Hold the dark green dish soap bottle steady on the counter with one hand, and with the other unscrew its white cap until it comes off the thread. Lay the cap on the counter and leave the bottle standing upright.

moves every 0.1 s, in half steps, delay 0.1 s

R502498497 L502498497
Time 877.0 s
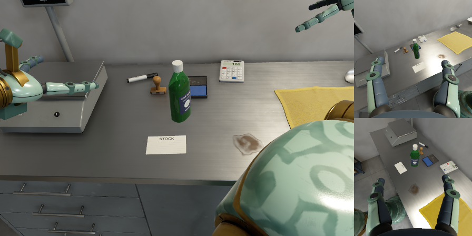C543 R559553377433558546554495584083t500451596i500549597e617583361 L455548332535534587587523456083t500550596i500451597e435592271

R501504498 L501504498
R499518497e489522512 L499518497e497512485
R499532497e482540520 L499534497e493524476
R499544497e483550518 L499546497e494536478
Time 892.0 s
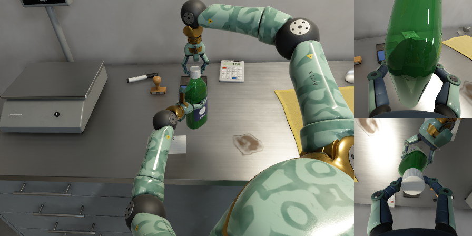C543 R506606416500600500401500489024t500482596i500517596e559567381 L505631416551522583585500447047t500531597i500473596e474631318

R498498495500466500500
R500498496500458500500
R502498497500448500500
R502498497500432500500 Lt500478495i500532489
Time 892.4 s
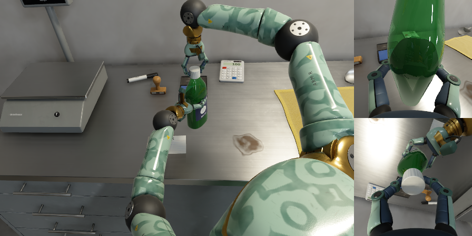C543 R505606416500600500407500462024t500482595i500518596e559568382 L505631416551522583585500448047t500531597i500474596e474631318

R499498497502416501500e497512505
R499498497502404501500
R500498496501396498500
R500498496501392498500e495512504
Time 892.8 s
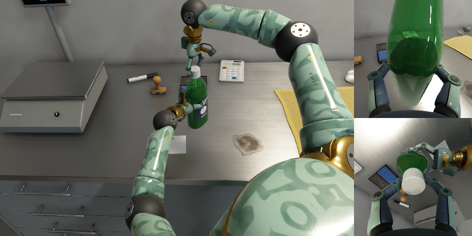C543 R506606416500600500450500414024t500482595i500518596e560570382 L505631416551522583585500448047t500532596i500474596e474631318

R499498497500392500500
R501498498500392500500
R501498498500392500500
R500498496500392500500
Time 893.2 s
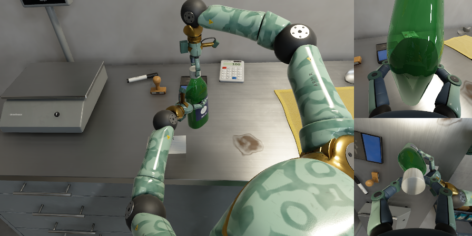C543 R506606416500600500529500404024t500483595i500518596e559571383 L505631416551522583585500447047t500532596i500474596e474631318

R499498497502392501500
R499498497502392501500e495494497
R499498497502392501500
R497498496503392499500
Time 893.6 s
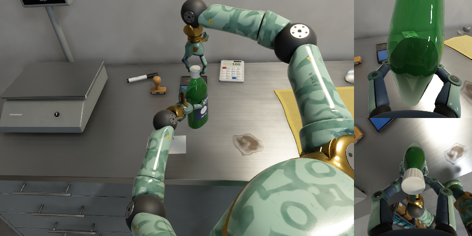C543 R506606416500600500590500456024t500483595i500518596e559571383 L505631416551522583585500447047t500532596i500474596e474631318

R497498496501392498500
R497498496500392500500
R498498495499392502500
R500498496502392501500
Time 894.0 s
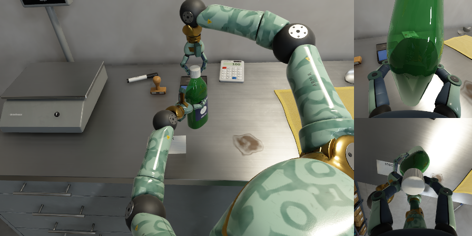C543 R505606416500600500593500536024t500483595i500518596e559571383 L505631416551522583585500447047t500532596i500474596e474631318

R500498496502392501500
R498498495500392500500
R498498495500392500500
R498498495500392500500
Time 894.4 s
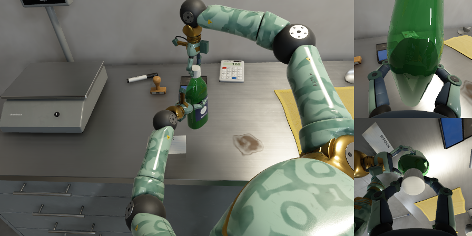C543 R505606416500600501537499593024t500483595i500518596e559571383 L505631416551522583585500447047t500532596i500474596e474631318

R500498496500392500500e495494497
R500498496500394500500
R500498496500396500500
R500498496500414500500
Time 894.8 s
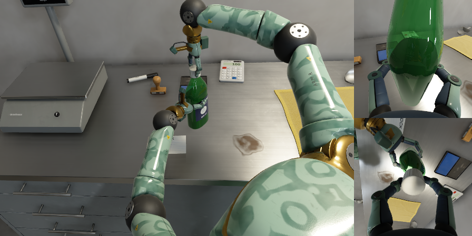C543 R505605416500600500457499590024t500482595i500518596e559570383 L505631416551522583585500447047t500532596i500474596e474631318

R500498496500440500500
R500498496500468500500
hold
hold
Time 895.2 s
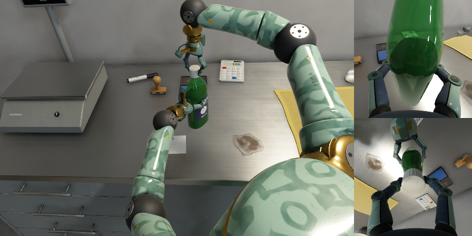C543 R505605416500600500427500568024t500482595i500518596e559571383 L505631416551522583585500447047t500532596i500474596e474631318

Rt500526487i500463475
Rt500510497i500484495
R499498497500502500500t500499500i500501500
R499500497500504500500t500497500i500503500
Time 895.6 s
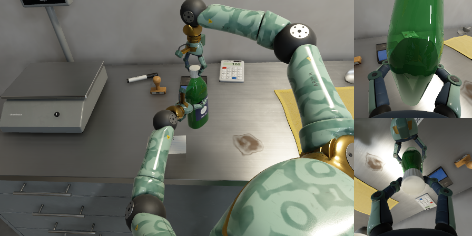C543 R505605416500600500427500568026t500481596i500518597e559571383 L505631416551522583585500447047t500532596i500474596e474631318

R500500496500508500500t500496500i500504500
R500498496500514500500t500492500i500508500
R500498496500530500500
R500498496500552500500t500497501i500504500
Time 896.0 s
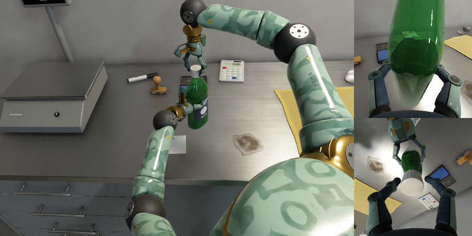C543 R505605416500600500434500575039t500474596i500524597e559570383 L505631416552522583585500447047t500532596i500475596e474631318

R500498496500576500500e496500500 Lt500478496i500530490
R499498497501596498500
R499498497500604500500
R500498496502606501500e497496498
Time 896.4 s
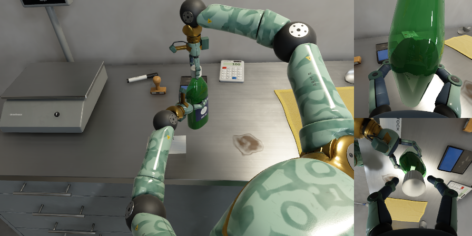C543 R505605416500600500490500599043t500473597i500527597e559570382 L505631416552522583585500447047t500533596i500475596e474631318

R500498496500606500500
R500498496500606500500
R500498496500606500500
R500498496500606500500e494498499
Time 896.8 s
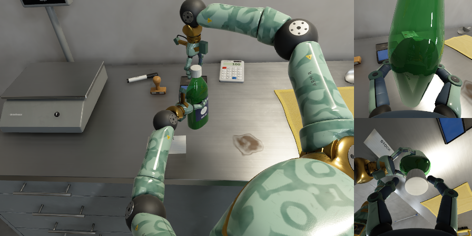C543 R505605416500600500565500576043t500473597i500527597e559567381 L505631416552522583585500447047t500533596i500475596e474631318

R499498497500606500500
R499498497500604500500
R500498496500604500500
R500498496500602500500
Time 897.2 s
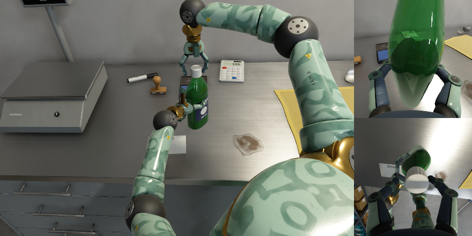C543 R505605416500600500600500506043t500473597i500527597e558566380 L505631416552522583585500447047t500533596i500475596e474631318

R500498496500584500500
R500498496500560500500e495502502
R502498497500532500500
R501500498
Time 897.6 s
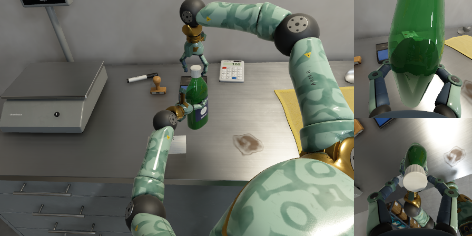C543 R505605416500600500588500452043t500473597i500527597e557564379 L505631416552522583585500447047t500533596i500475596e474631318

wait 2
R500498496
hold
R504498497
R507500499
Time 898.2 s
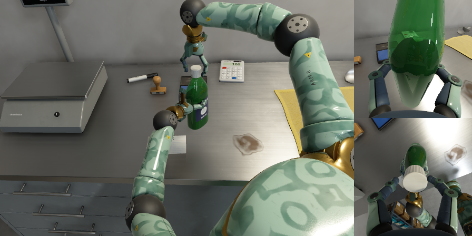C543 R505605416500600500587500451043t500473597i500527597e558564380 L505631416552522583585500447047t500533596i500475596e474631318

hold
hold
hold
Rt500512500i500488500
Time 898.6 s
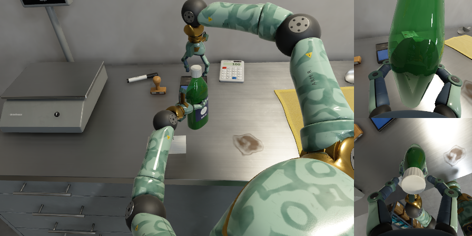C543 R506606416500600500587500451043t500473597i500527597e558564380 L505631416552522583585500447047t500533596i500475596e474631318

Rt500510498i500486497
Rt500504500i500497500
Rt500507498i500491498
Rt500522492i500472488
